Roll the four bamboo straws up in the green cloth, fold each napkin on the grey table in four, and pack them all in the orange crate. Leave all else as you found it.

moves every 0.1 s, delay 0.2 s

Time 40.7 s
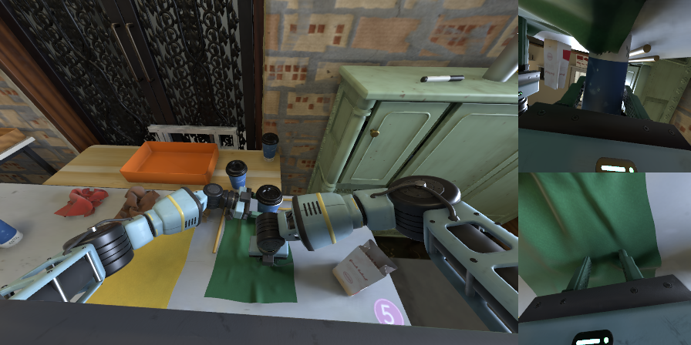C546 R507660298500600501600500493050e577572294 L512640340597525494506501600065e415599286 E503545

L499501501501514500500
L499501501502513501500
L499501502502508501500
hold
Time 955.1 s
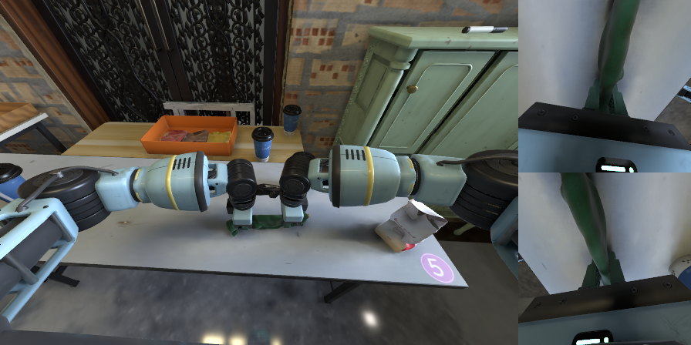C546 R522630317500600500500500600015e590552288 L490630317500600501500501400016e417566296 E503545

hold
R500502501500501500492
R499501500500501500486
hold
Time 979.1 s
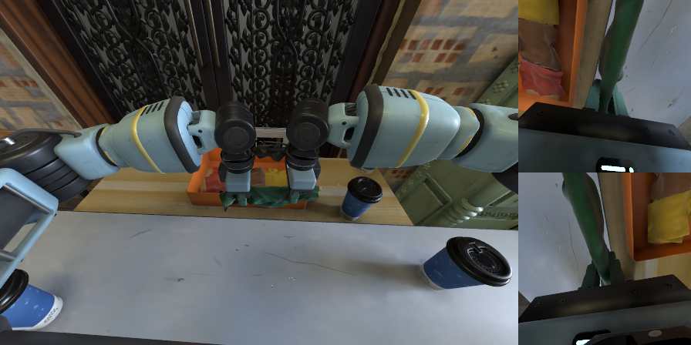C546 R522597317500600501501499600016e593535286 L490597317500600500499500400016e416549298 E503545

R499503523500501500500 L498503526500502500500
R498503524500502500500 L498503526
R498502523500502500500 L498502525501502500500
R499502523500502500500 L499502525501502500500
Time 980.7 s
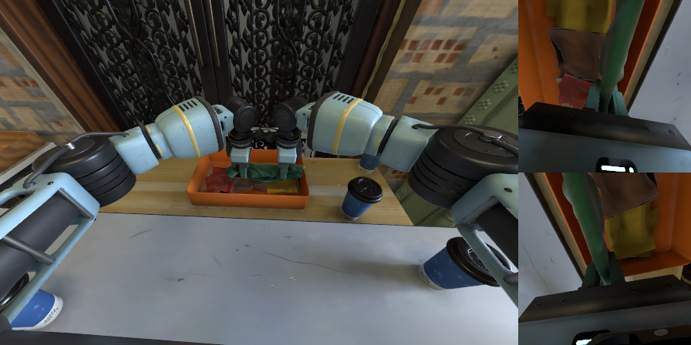C546 R520609350500600500508500600016e573545292 L489608352500600500492500400016e431554300 E503545

hold
hold
hold
hold
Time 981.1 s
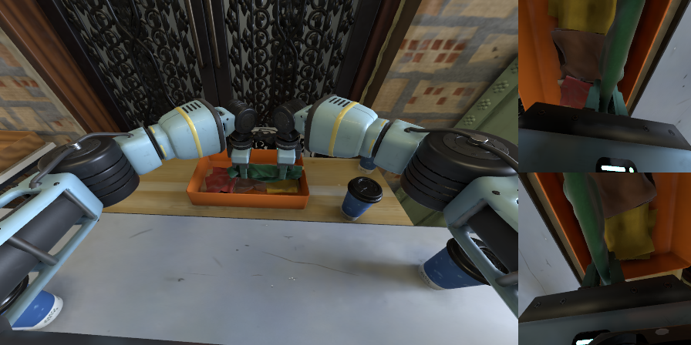C546 R520610351500600501508499600016e571547293 L489610354500600500492500400016e433554300 E503545

R501506498500499500500 L501506497500499500500
R503512496500498500500 L503512494500498500500
R504515495500498500500e507505499 L503515492500498500500
R504513495500498500500e507504499 L503514492
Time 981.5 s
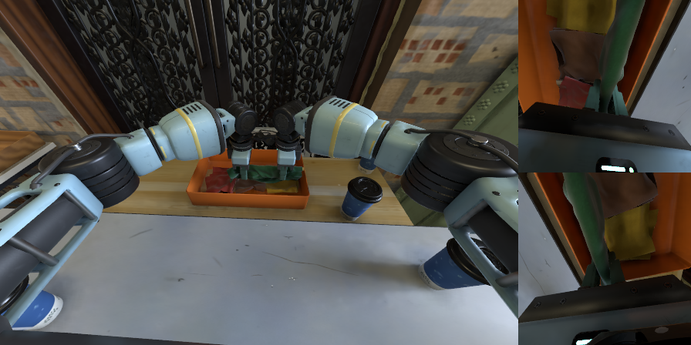C546 R521612350501600501507499600016e571547293 L489612353500600500493500400016e432554300 E503545

R503513495e504504500 L503514493500498500500
R503515495500498500500 L503514493
R503515497 L503514495500499499500
R501515499 L501515498
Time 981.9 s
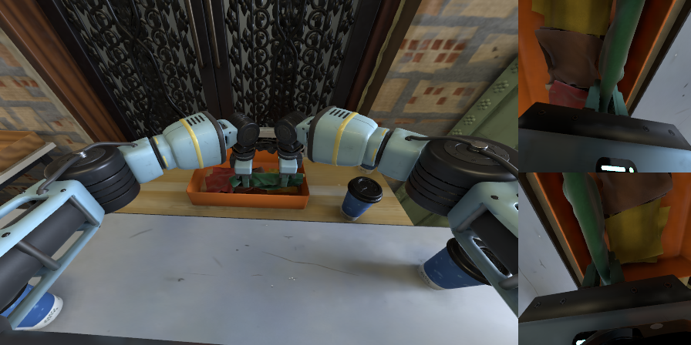C546 R522617348501600501504499600016e574549292 L490617350500600500496500400016e431558300 E503545

R500515500 L500515499
R500516500 L500515499
R501515500 L501515500
R501514500 L501515500
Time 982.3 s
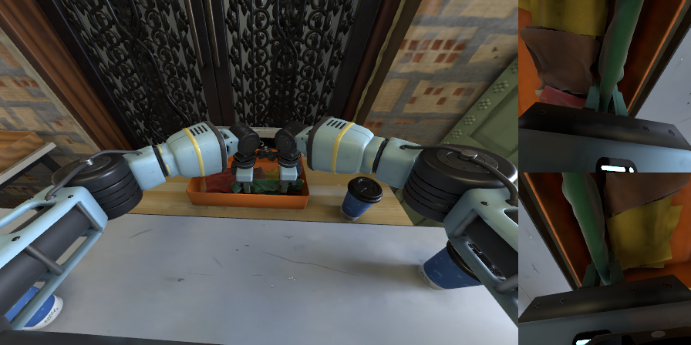C546 R523625347500600501503499600016e574553292 L491625349501600500497500400016e431562299 E503545

R501513500 L500513499
R500510500 L500510500
R500508500 L500509500
R500509500 L500509499
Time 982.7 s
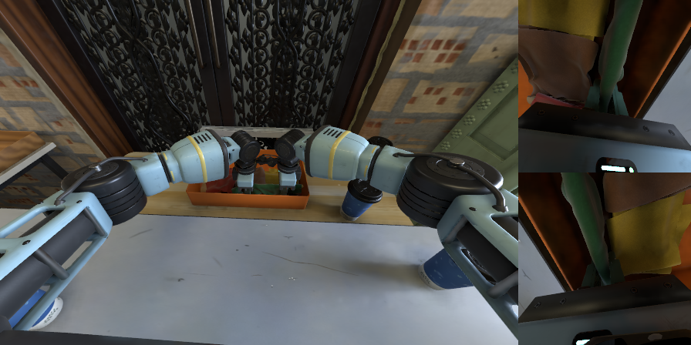C546 R523630347500600501503499600016e573556292 L491630349501600500497500400016e432565298 E503545

R500509500 L500508499
R500508500 L500508500
hold
R500502500 L500502500
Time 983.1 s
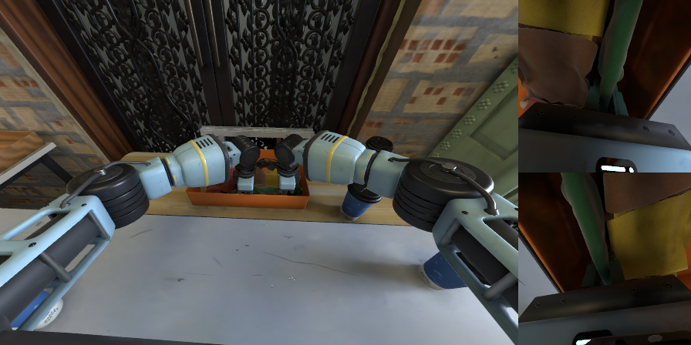C546 R523635347500600501503499600016e573559291 L491634349501600500497500400016e433567298 E503545

hold
hold
hold
hold
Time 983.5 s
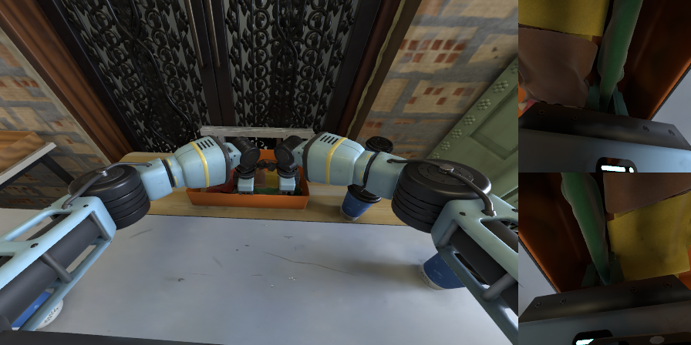C546 R523635347500600501503499600016e572560291 L491635349501600500497500400016e433568298 E503545

hold
hold
hold
hold
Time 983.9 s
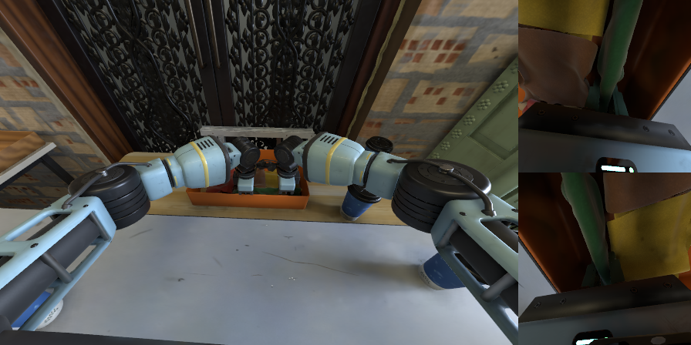C546 R523635347500600501503499600016e572560291 L491635349501600500497500400016e433568298 E503545

hold
hold
hold
hold
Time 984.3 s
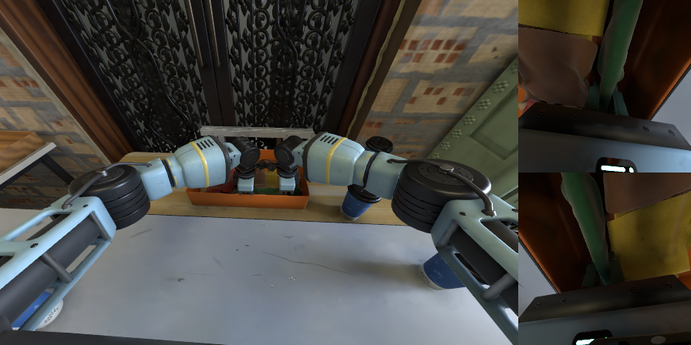C546 R523635347500600501503499600016e572560291 L491635349501600500497500400016e433568298 E503545

hold
R500502500 L500503500
R500504500 L500504500
L500504500
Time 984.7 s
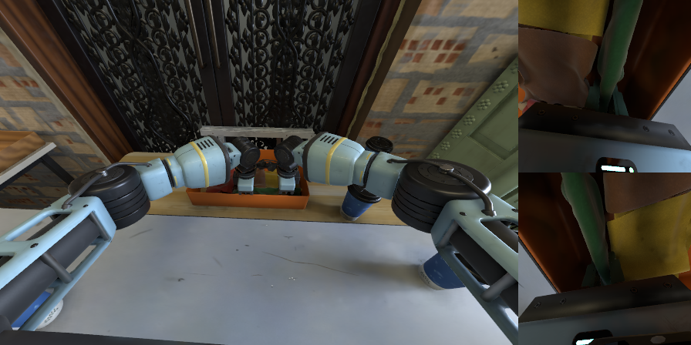C546 R523635347500600501503499600016e572560291 L491635349501600500497500400016e433568298 E503545

R500502500500500500505 L500504499500500500515
L500503499500500500504
R501501499
L500503499
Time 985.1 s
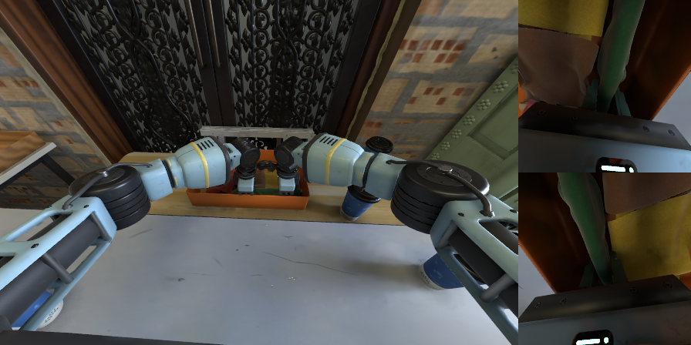C546 R523636347500600501503499600021e572560291 L491635349501600500497500400029e434568298 E503545

hold
hold
hold
hold
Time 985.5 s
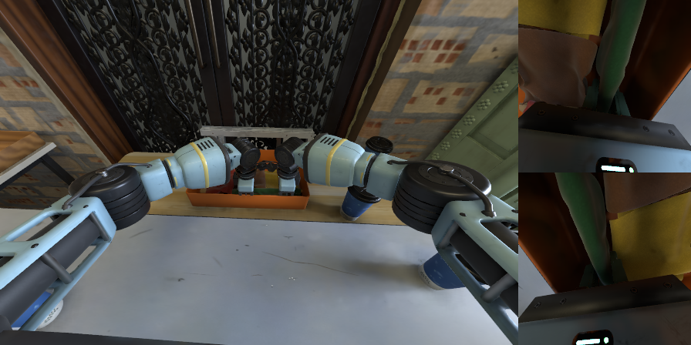C546 R523636347500600501503499600021e573560291 L491635349501600500497500400020e433568298 E503545

R499501500500500500509 L500503499500500500509
R499501499 L500503498
hold
hold
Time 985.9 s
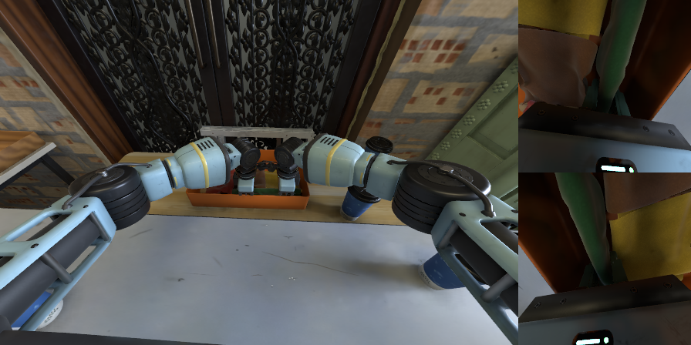C546 R523636347500600501503499600021e573560291 L491635349501600501497501400021e433568298 E503545

hold
hold
hold
hold
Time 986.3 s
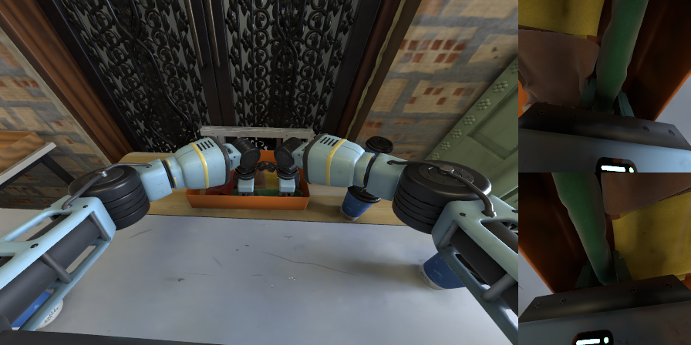C546 R523636347500600501503499600030e573560291 L491635348501600500497500400029e433568298 E503545

hold
hold
hold
hold
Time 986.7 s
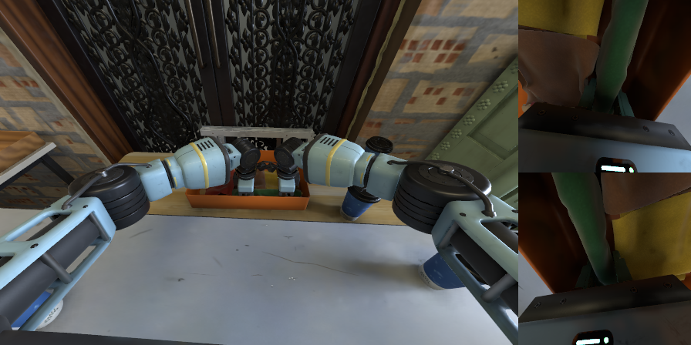C546 R523636347500600501503499600030e573560291 L491635348501600500497500400029e433568298 E503545

hold
hold
hold
hold
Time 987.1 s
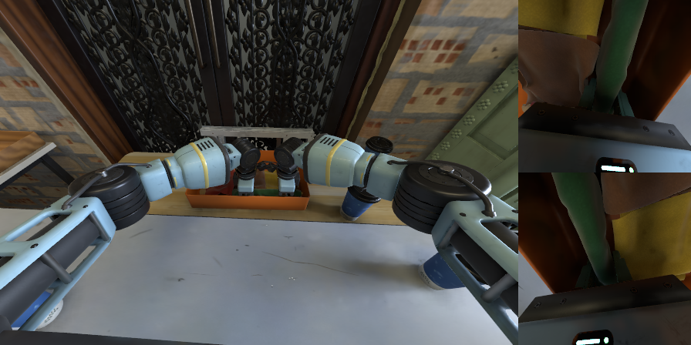C546 R523636347500600501503499600030e573560291 L491635348501600500497500400029e433568298 E503545

hold
hold
hold
hold
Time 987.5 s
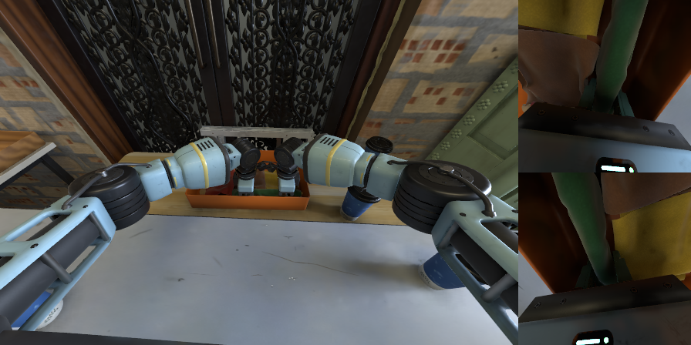C546 R523636347500600501503499600030e573560291 L491635348501600500497500400029e433568298 E503545

hold
hold
hold
hold
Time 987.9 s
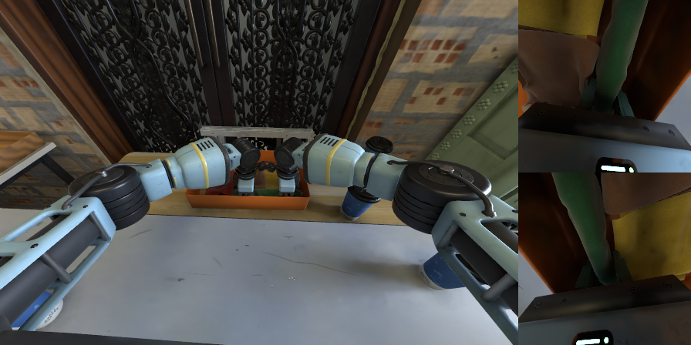C546 R523636347500600501503499600030e573560291 L491635348501600500497500400029e433568298 E503545

hold
hold
hold
hold
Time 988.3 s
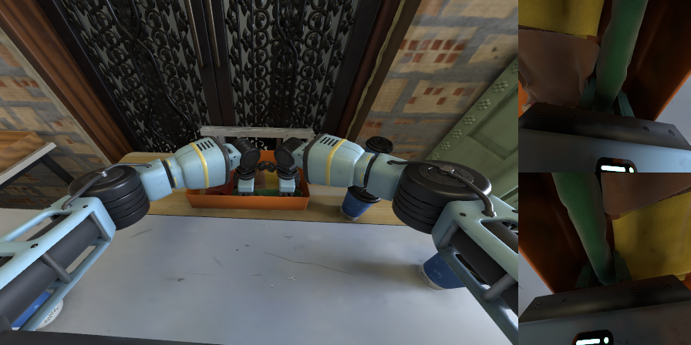C546 R523636347500600501503499600030e573560291 L491635348501600500497500400029e433568298 E503545

hold
hold
hold
hold
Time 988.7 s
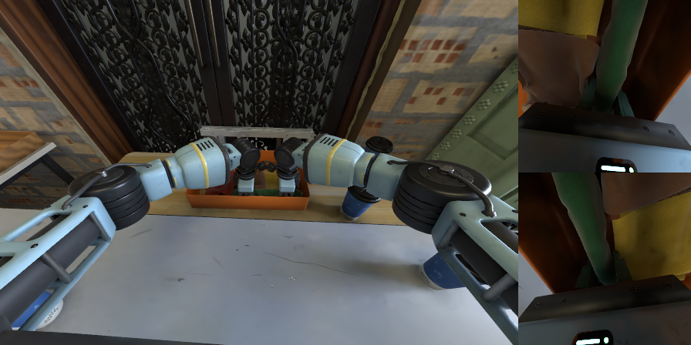C546 R523636347500600501503499600030e573560291 L491635348501600500497500400029e433568298 E503545

hold
hold
hold
hold
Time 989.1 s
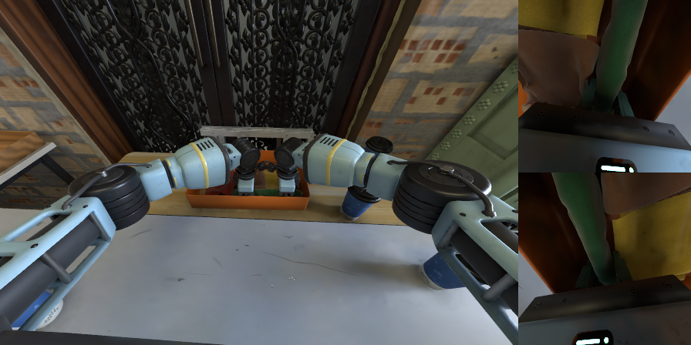C546 R523636347500600501503499600030e573560291 L491635348501600500497500400029e433568298 E503545

hold
hold
hold
hold
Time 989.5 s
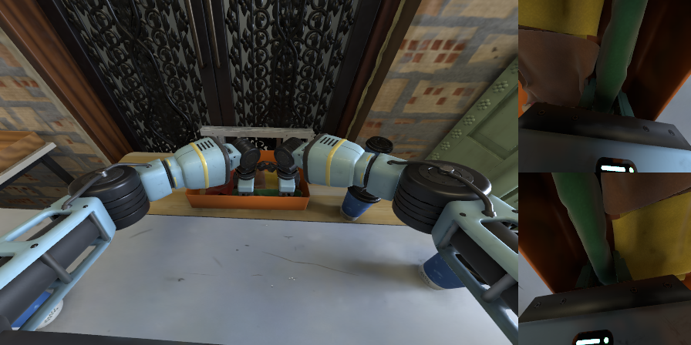C546 R523636347500600501503499600030e573560291 L491635348501600500497500400029e433568298 E503545

hold
hold
hold
hold
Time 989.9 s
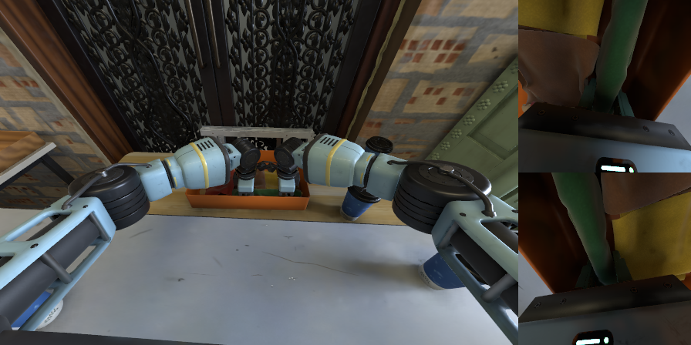C546 R523636347500600501503499600030e573560291 L491635348501600500497500400029e433568298 E503545

hold
hold
hold
hold
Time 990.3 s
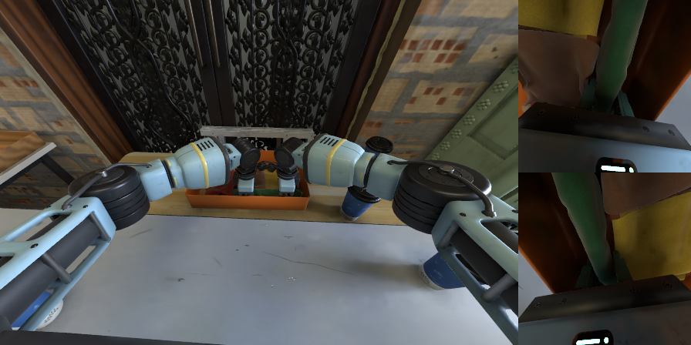C546 R523636347500600501503499600030e573560291 L491635348501600500497500400029e433568298 E503545

hold
hold
hold
hold
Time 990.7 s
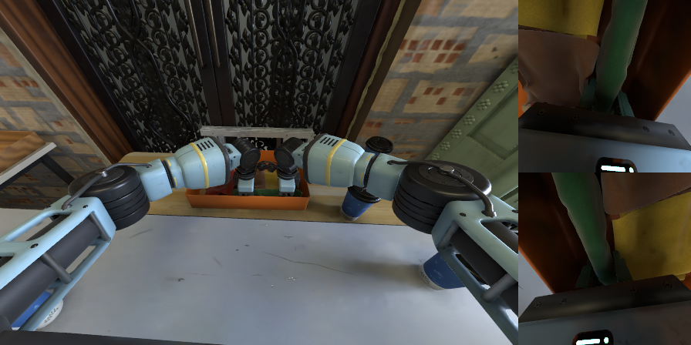C546 R523636347500600501503499600030e573560291 L491635348501600500497500400029e433568298 E503545

R500500499 L499503498
hold
hold
R500499500 L500502499
